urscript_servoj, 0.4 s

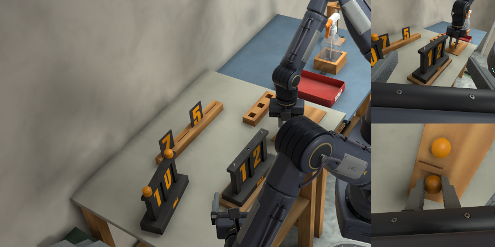R joints 20 44 31 121 -68 45 -35, 378 -162 32, 0 0 -100, -99 -16 0, 25. L joints 33 31 -27 99 56 106 28, 374 333 240, 29 -95 -12, -96 -29 0, 110. Torso joints 576. Base. Camera 56 1143 1259, 36 -67 -65, -92 -37 -13
servoj([0.3512, 0.7741, 0.5381, 2.1141, -1.1894, 0.7856, -0.6057]) # right
rq_move(196) # right
servoj([0.5683, 0.5352, -0.4773, 1.7283, 0.9766, 1.8574, 0.4927]) # left
rq_move(0) # left
set_torso([0.576])
set_base([0.000, 0.000, 0.0000])

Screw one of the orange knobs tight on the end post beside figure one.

servoj([0.3233, 0.7171, 0.7244, 1.9777, -0.9923, 1.0084, -1.0693]) # right
rq_move(255) # right
